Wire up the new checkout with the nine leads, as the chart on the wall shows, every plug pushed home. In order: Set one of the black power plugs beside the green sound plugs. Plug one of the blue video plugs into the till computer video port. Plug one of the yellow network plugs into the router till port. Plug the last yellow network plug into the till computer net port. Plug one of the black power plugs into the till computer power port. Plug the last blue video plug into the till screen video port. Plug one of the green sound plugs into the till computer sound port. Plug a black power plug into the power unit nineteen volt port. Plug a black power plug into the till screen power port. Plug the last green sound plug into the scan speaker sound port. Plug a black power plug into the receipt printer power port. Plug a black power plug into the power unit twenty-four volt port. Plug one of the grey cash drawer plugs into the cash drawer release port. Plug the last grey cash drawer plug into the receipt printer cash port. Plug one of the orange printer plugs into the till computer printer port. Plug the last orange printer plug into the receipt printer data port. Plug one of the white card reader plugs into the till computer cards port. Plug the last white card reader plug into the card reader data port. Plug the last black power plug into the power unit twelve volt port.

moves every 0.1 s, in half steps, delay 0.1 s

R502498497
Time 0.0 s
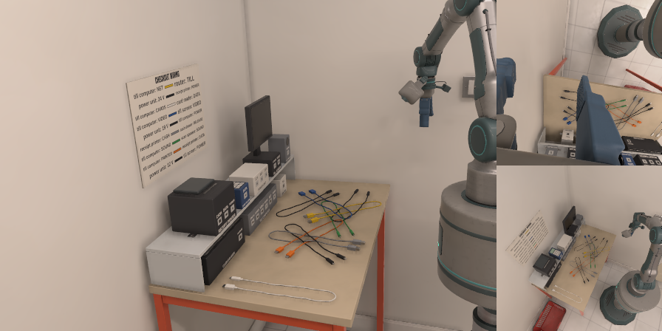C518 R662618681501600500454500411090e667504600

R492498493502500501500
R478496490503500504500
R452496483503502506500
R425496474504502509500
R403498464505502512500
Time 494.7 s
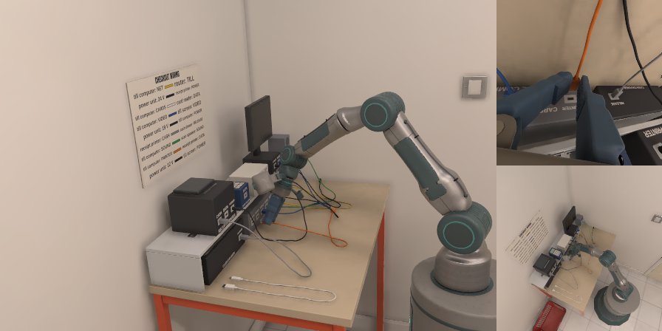C518 R507685636457589484465468412014e600580595

R490496501
R482496504501496503500
R476496503501494503500
R477498501
R481500501501498503500
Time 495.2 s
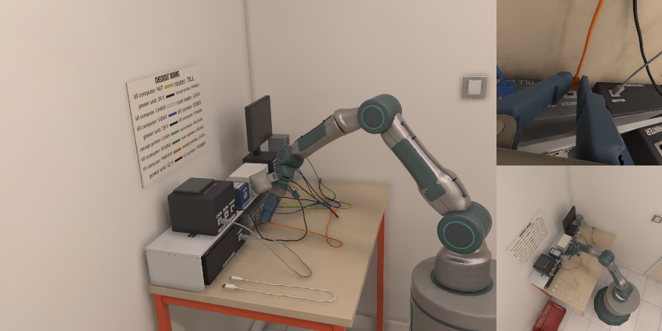C518 R502685637456588483469467411014e598583596

R488500500
R493500501
R496500500
R497498501
R497498501
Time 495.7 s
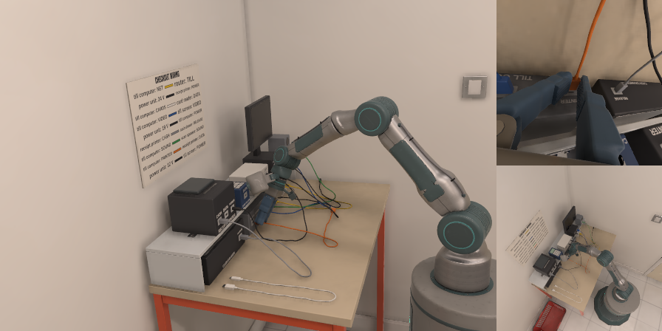C518 R500685637455588483470467411014e596584597

R497498501
hold
hold
R497498501499500502500
R496498500497500505500
R495498502496500507500
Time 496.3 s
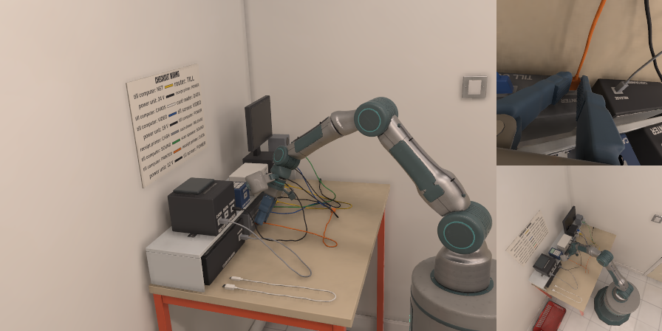C518 R500685637454587482470466411014e596584597

R495498502496500507500
hold
R496498500503500499500
R496498500506500497500
R496498500510500494500
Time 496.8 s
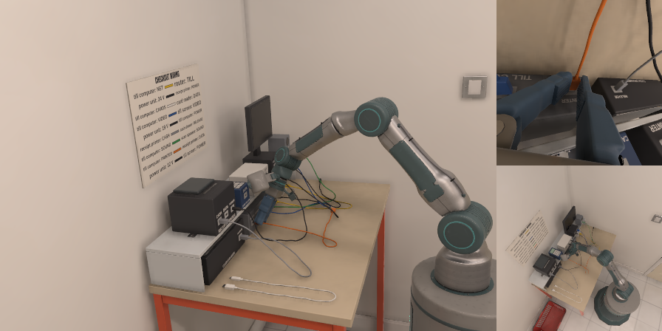C518 R499685637453587482471466411014e596585598

R496498500510500494500
R496498500506500497500
hold
R496496500499500502500
R496496500496500503500
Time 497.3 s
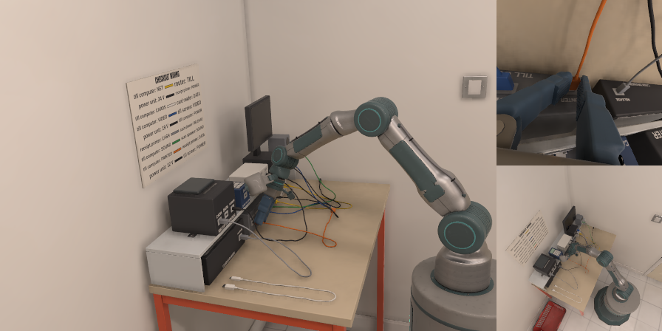C518 R499685638456589485469470410014e595584596

R496496500494500503500
hold
hold
R493498501500500504500
R492498502499500506500
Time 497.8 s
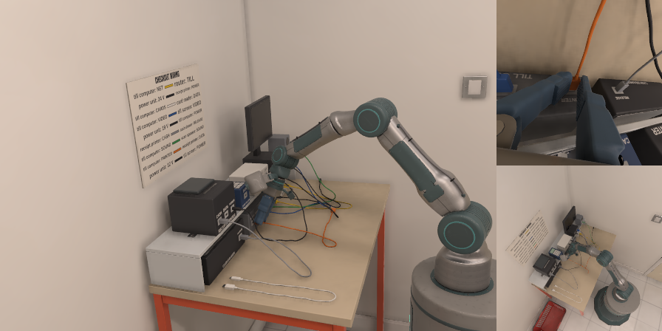C518 R499685638455587482470466411014e595585598

R490496501499500506500
R490496501
R489498503504502500500
R489498503508500498500
R492496502506500497500
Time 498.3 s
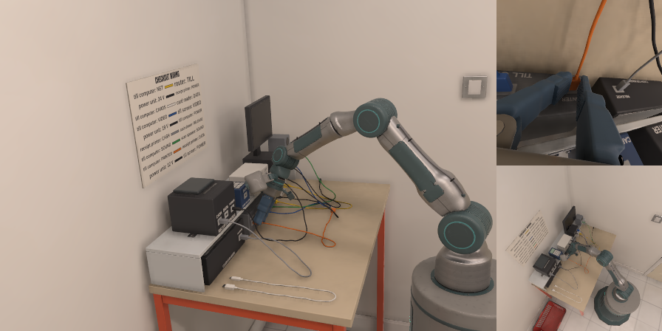C518 R498685638455588484470468410014e595585597

hold
R494496499499500502500
R494496499498500503500
R496496500498500503500
hold
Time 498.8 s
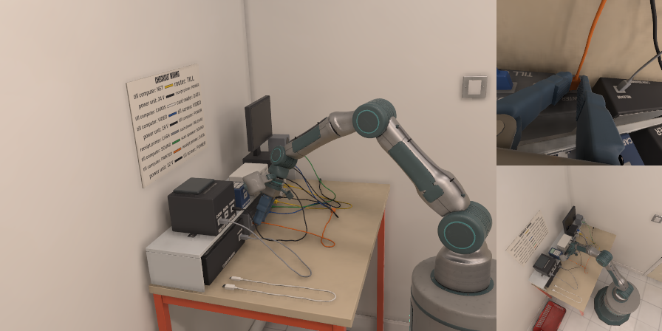C518 R498685638456588483469468410014e595585598

hold
R493496501
R490496501
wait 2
R492496502
R495496502
R496496500
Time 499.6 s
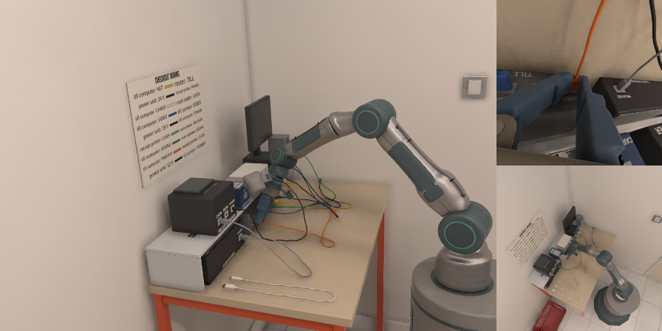C518 R498685638456588483469467411014e594586598

hold
hold
R499496497
R504496497
hold
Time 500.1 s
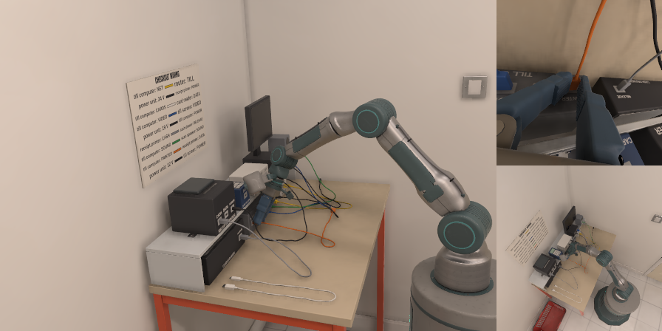C518 R498685638455588483470468410014e595585597

R505496496
hold
hold
R504496497498500499510
R504496497498500499508
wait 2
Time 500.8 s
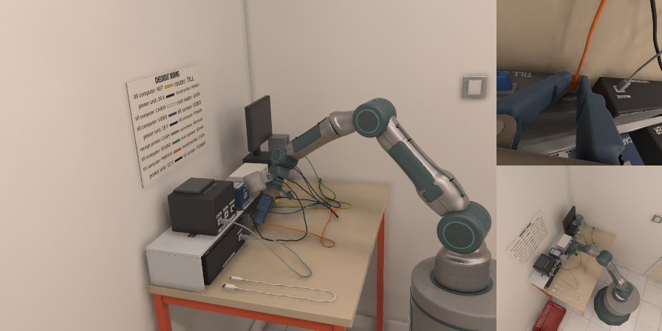C518 R498685638455588483470467411024e595585597

R505488498
R512472500
R517456503500500500478
R519452503501498498500
R517440503502498497500
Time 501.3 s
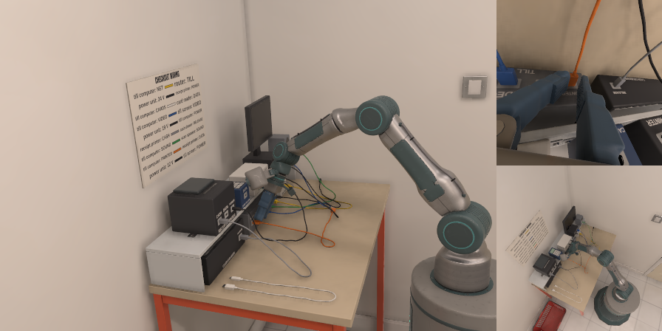C518 R501678638455588483470467410000e599582596

R517422503504498493500
R522400501505500491500
R529386502506498490500
R543392505505498487500
R563416510506498485500
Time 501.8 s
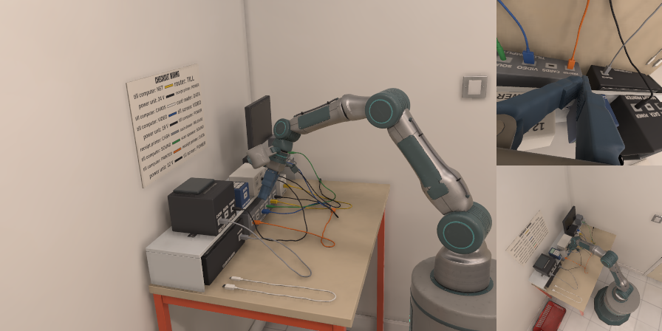C518 R507656639461591486469473409000e606575591

R589448513506498485500
R613474515505498482500
R630492517506498481500
R633500519507498479500
R630506517507500479500
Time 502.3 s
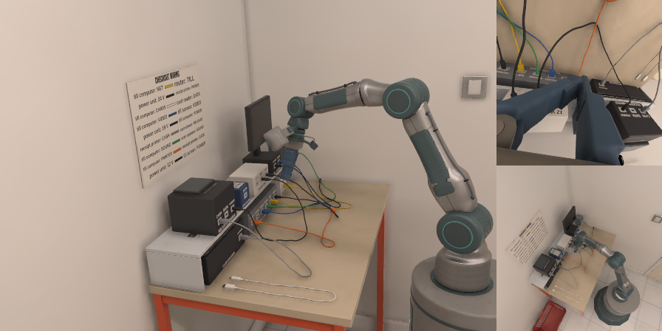C518 R537646644477597492466484407000e620568585

R621516517507500479500
R602538513506500481500
R577568510505500482500
R552598506505500482500
R535616503506500485500
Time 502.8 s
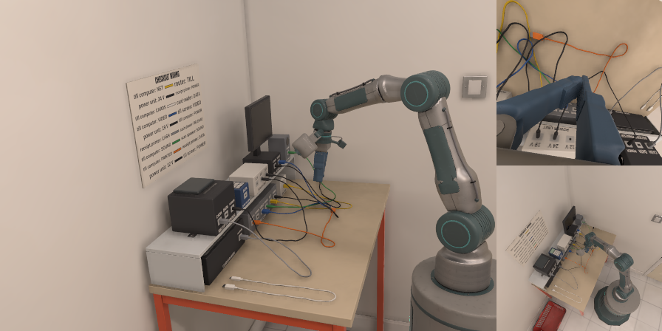C518 R560660648492600497464494407000e625565583

R525620500504500489500
R521614500505502491500
R514600499504502493500
R508580498
R503558499
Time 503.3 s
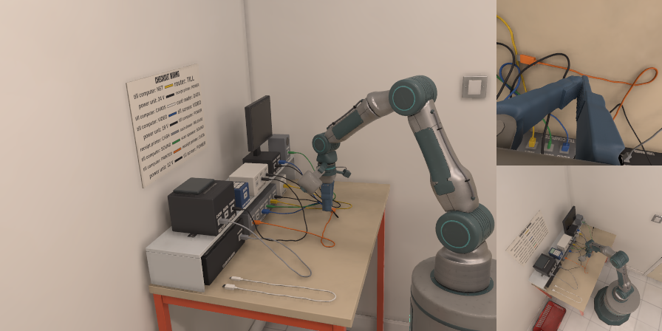C518 R564686648500600499463499407000e618570591

R503538499
R501522498
R501512498
hold
R502502497
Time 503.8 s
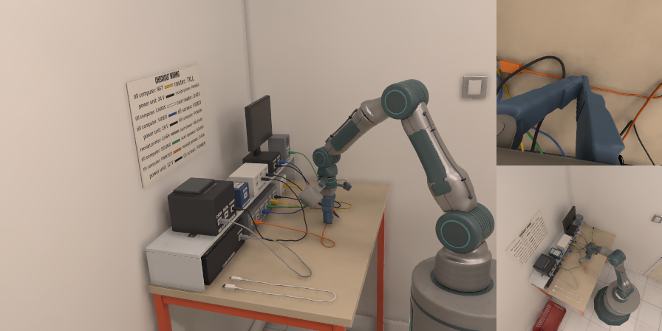C518 R565694648500600500464500407000e616572593

hold
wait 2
R506502494501498498500
R515502485501494498500
R524502477498492499500
R535500467498488499500
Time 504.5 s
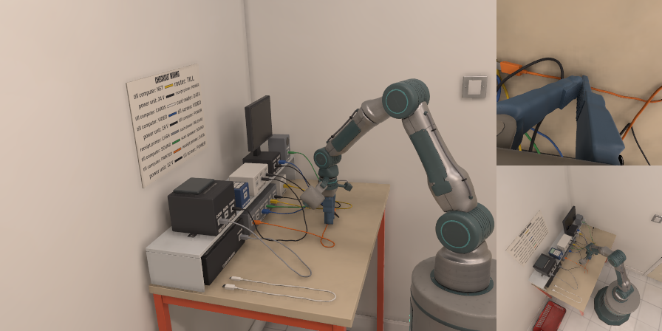C518 R567694646500600500467500406000e617571591

R541502463500486500500
R544502458500486500500
R542502457498486499500
R538502452499486497500
R534502450499486497500
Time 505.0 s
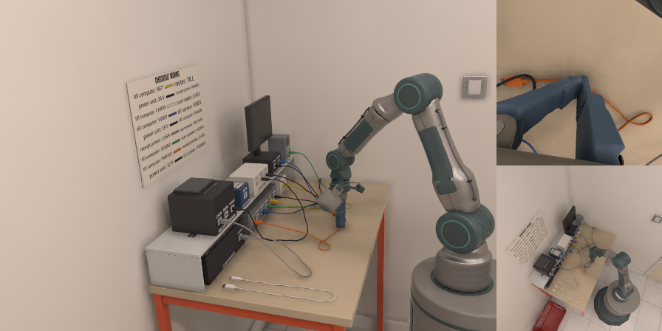C518 R577694636500600501480501402000e624566584

R532500447498486499500
R529502448498486499500
R523502446498488499500
R518500443498490499500
R512502441498492499500
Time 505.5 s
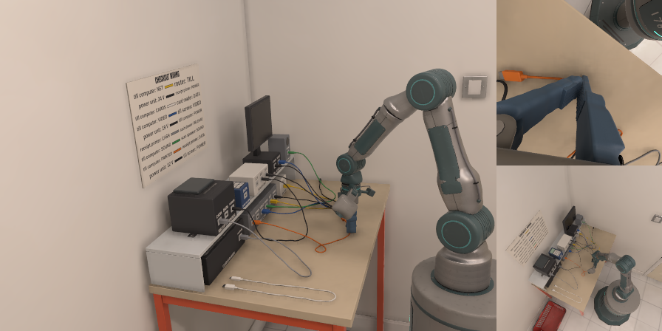C518 R583694623500600501491501400000e630563576

R508502440498494499500
R505500450498496499500
R504502459498496499500
R503502474
R502500485
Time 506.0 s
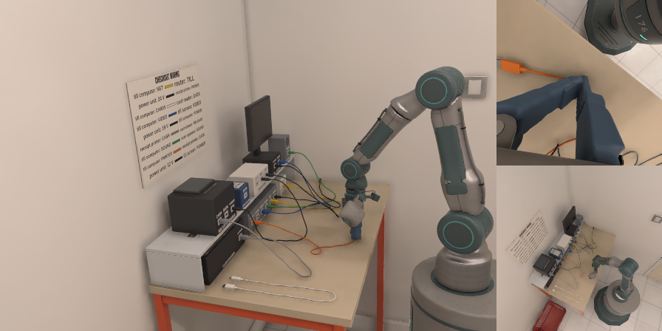C518 R583694613500600501494501400000e633561570

hold
R503502495
hold
hold
R502494497
R502484497498500499538
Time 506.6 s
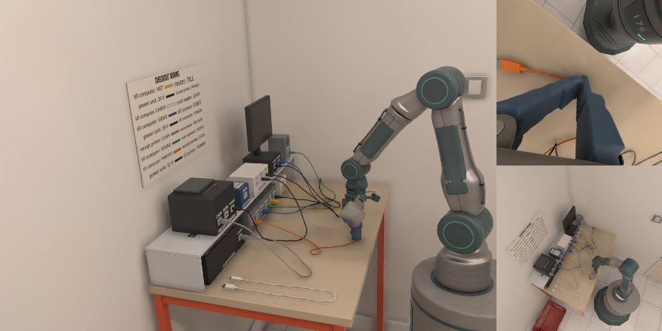C518 R583694613500600500494500400000e633561570

R503468499500502500500
R503456504499508502500
R501454510496520500500
R500462516493534501500
R500474525490548501500
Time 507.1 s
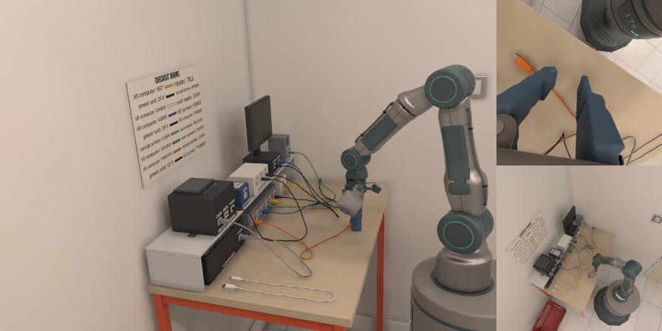C518 R583685615500600497481497402038e638560567

R501482530489556503500
R499488534490560506500
R499490534490562506500
R499488534492562507500
R499488534492562510500
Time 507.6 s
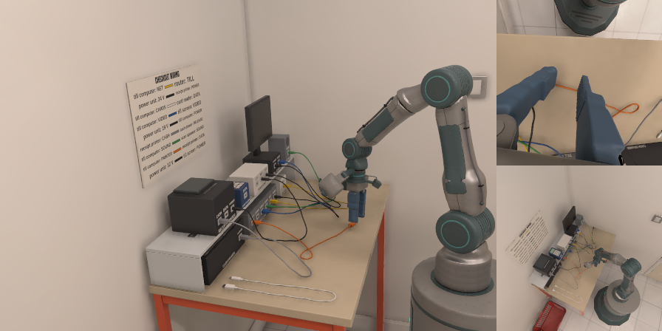C518 R583682624491599490433486427038e637561572

R498488533494562510500
R497488535494562510500
R497488535494562510500
R498490536496560511500
R499498531499554511500
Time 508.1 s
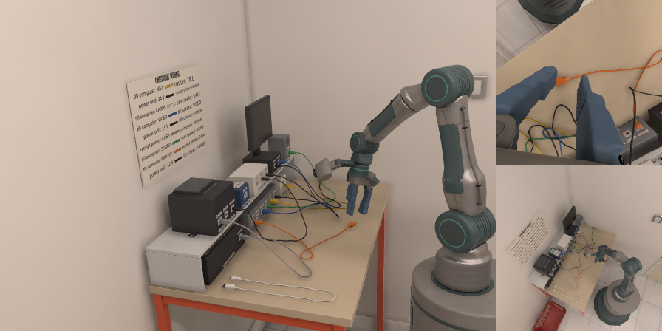C518 R582679633476597493406475476038e639561573

R499508527501544507500
R499516518502530505500
R500516509503518504500
R501510503
hold
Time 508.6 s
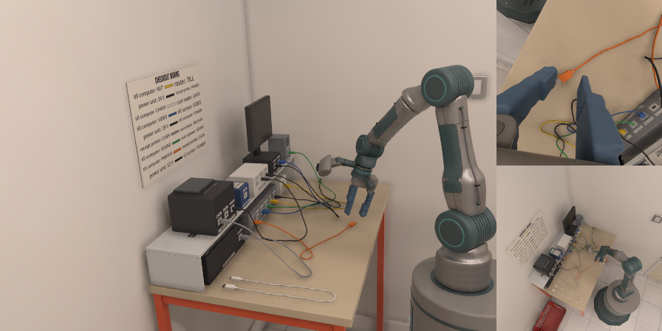C518 R582683638471596500404471500038e639561575

hold
hold
R501496498500508500500
R500494500500518500500
R499490502500532500500
R499486502500546500500
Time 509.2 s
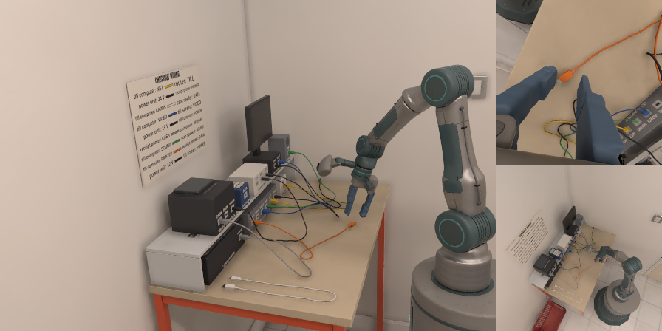C518 R582682638471596502405471508038e639561573

R500484504500558500500
R502484505500562500500
R500494504500558500500
R501504503503550499500
R502512501503534499500
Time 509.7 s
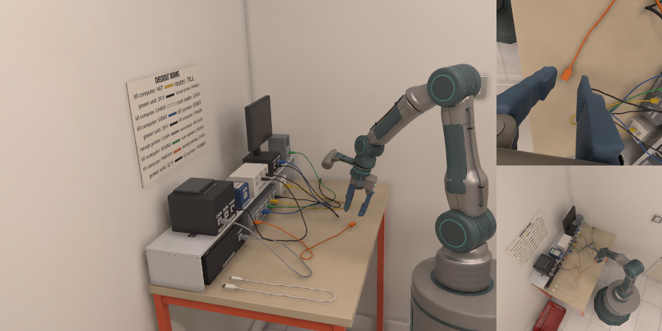C518 R581681640476596517423471556038e641560568

R502514501500520500500
R501510498
R501504498500502500500
hold
hold
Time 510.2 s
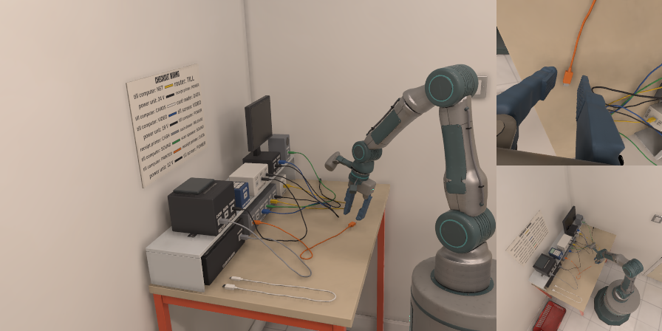C518 R581683640478596519428471563038e640560569

R501504498500500500484
R501516498500502500500
R500532500
R498540499500502500500
R500538500
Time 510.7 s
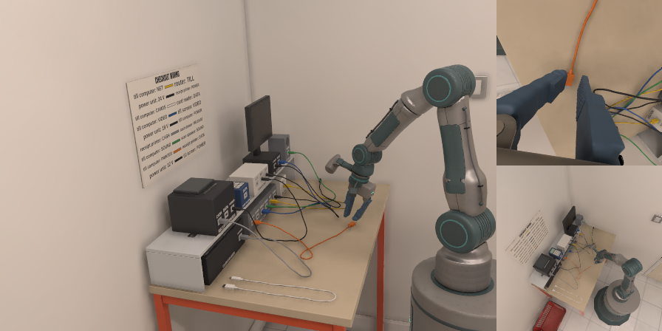C518 R581688640478596519429471564022e636561573

R502530497
R502522497
R501516498
R500510500
R500508500
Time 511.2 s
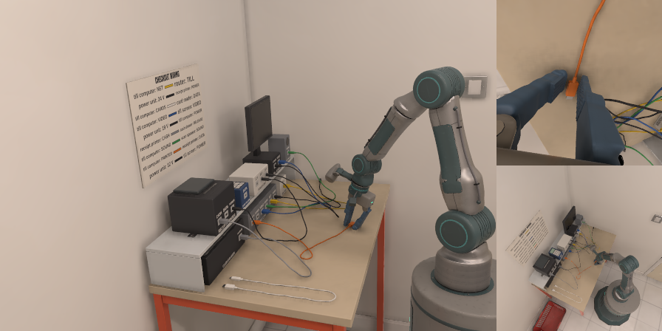C518 R581694640478596519429471564022e634562577

hold
R500506500502500501500
hold
hold
hold
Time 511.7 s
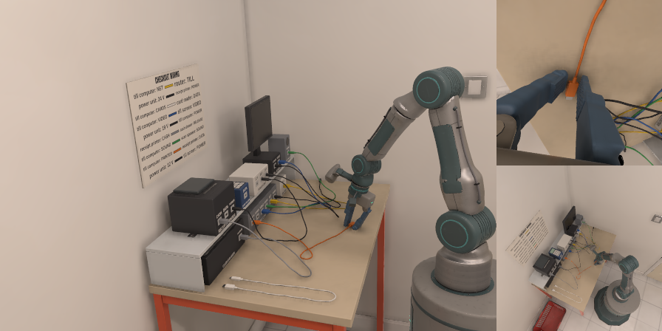C518 R581695640479596519429471564021e633562577

R500506500502500501479
hold
hold
hold
hold
hold
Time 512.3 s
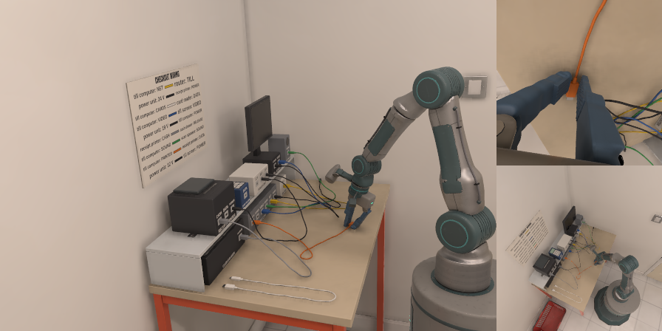C518 R581695640479596520429471564015e633562577

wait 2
R500494500
R498482499
R489458491499494502500
R476438482499484502500
R454428468500470500500
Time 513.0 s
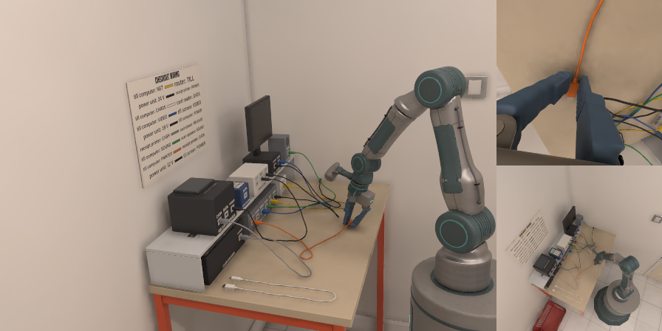C518 R579688639477596519426470561015e637561572

R431428455500458500500
R415428446500448500500
R409428441499444502500
R409428438498442503500
R409428438498440503500
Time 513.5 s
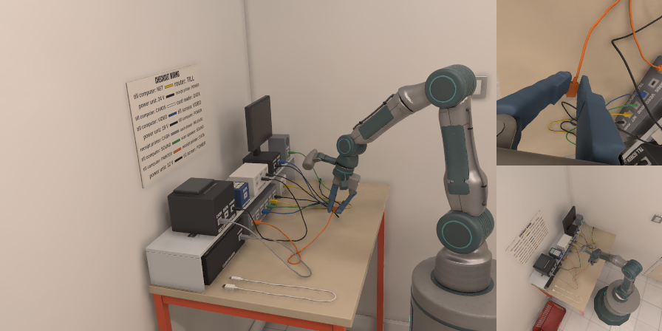C518 R560671627473596510408471527015e638560566

R408430440498440503500
R406430439496442503500
R408430440496442503500
R408434440496440503500
R405444436498440503500
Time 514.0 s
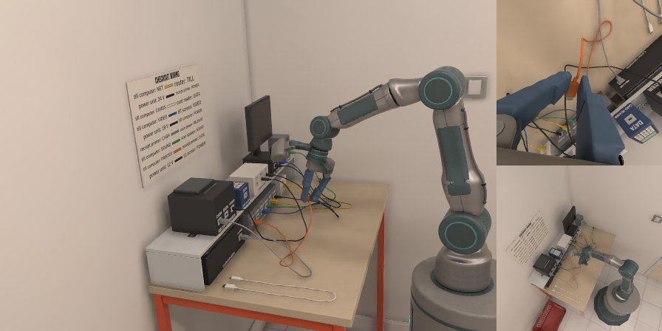C518 R536654612472596494407471477015e629562569

R402458434499440502500
R398476432497438501500
R395492430496436503500
R388506429496432503500
R386514430498432503500
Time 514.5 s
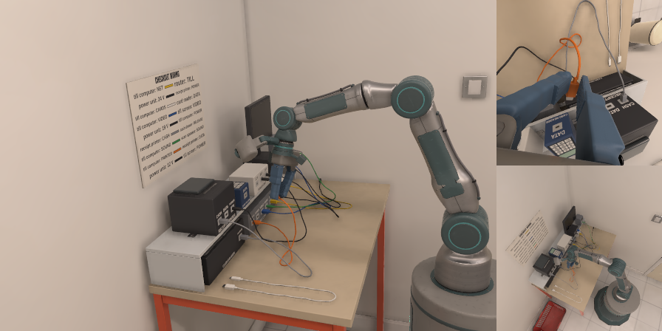C518 R506647593481596478438470427015e606570573

R394530443497442501500
R414538461497456501500
R448534483496476503500
R479520497498492503500
hold
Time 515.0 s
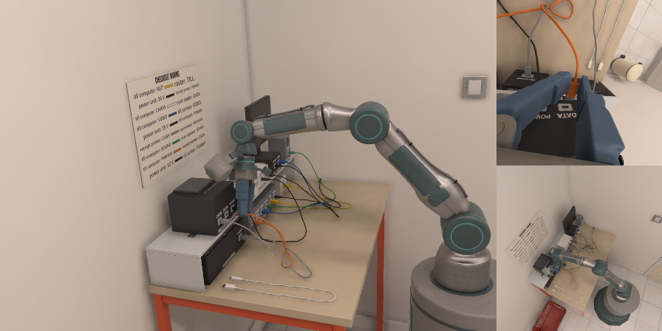C518 R487654585489595471465469411015e585584576

R503500504
hold
hold
hold
hold
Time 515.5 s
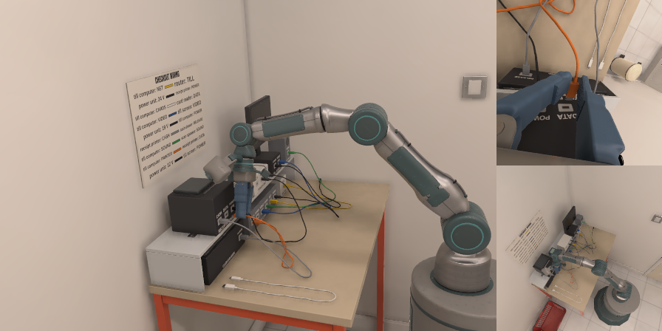C518 R487655585489595471465469411015e585584576

hold
hold
R503498502
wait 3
R499496502
R493496505
R486498508
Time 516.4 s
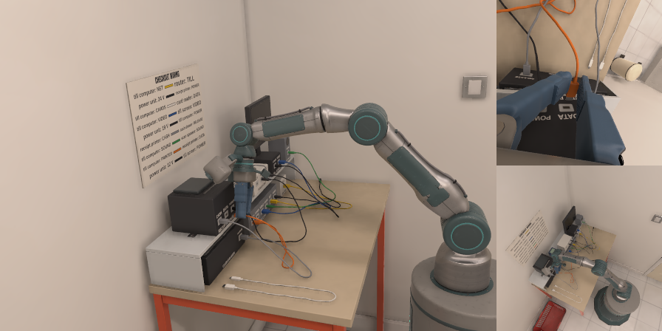C518 R487655586489595471465469411015e585585576

R483498511501498503500
R484500507
R489500503
R493502501
R497502501
